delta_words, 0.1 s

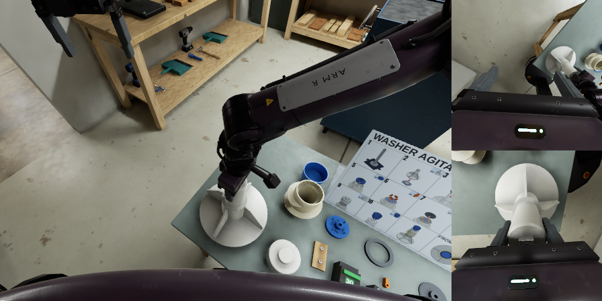R 30 537 254, 0 100 0, -54 0 -84, 60. L -253 222 405, 0 100 0, 100 0 -5, 110. Base. Camera 1465, 0 81 58, 100 0 0

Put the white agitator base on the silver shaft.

R right 0 tipaway 0 open 40 L right 0 tipaway 0 B500500500
